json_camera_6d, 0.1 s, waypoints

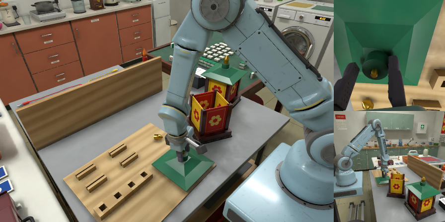R 49 162 777, 14 83 54, -48 53 -70, 45. Base. Camera 665, -2 -80 -60
{"arm": {"position": [0.049, 0.162, 0.777], "rotation": [0.866, 0.159, -0.474, -0.480, 0.530, -0.699], "gripper": 0.045}, "base": [0.000, 0.000, 0.000]}

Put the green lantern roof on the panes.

{"arm": {"position": [0.050, 0.163, 0.780], "rotation": [0.866, 0.157, -0.475, -0.480, 0.529, -0.700], "gripper": 0.000}, "base": [0.000, 0.000, 0.000]}
